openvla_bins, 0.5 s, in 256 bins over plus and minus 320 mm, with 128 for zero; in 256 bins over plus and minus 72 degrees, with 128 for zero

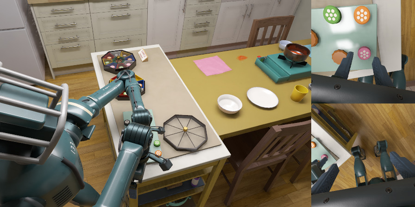R -55 232 739, -5 71 70, -18 68 -71, 110. L -67 207 1034, -5 72 70, -12 69 -72, 42. Base. Camera 937, 5 -71 -70

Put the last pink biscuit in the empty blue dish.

128 128 128 128 128 128 255 128 130 128 128 128 128 97 128 128 128
